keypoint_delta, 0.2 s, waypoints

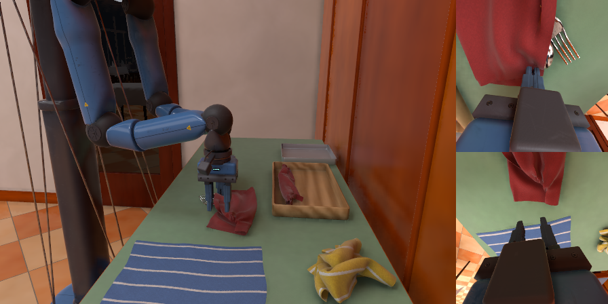R -27 379 777, 0 100 0, 99 0 -13, 34. L -26 454 1035, 1 100 0, -99 1 13, 4. Base. Camera 468, 0 29 96, 100 1 0

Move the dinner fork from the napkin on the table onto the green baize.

R500500500 L504485500504500499495500500 B500500500
